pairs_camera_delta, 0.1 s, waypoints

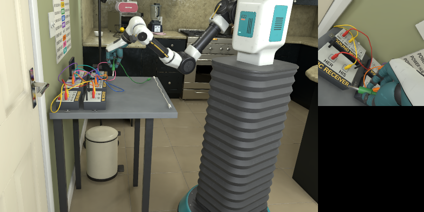R -220 -199 1400, -10 84 53, -99 -4 -12, 1, tips 17 36 124, 16 60 126, 7 45 63, -10 43 56, -22 42 51. Base. Camera 1338, 6 -94 -34

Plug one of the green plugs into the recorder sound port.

position x=-40 y=-9 z=+18 rotation rx=+12.4 ry=+0.5 rz=+2.5 grip=-1 thumb thumb_x=+1 thumb_y=+12 thumb_z=-4 index index_x=+2 index_y=-12 index_z=-4 middle middle_x=+0 middle_y=+0 middle_z=+1 ring ring_x=+0 ring_y=+0 ring_z=+0 little little_x=+0 little_y=+0 little_z=+0 | base forward=+0 left=+1 turn_left=+0.0
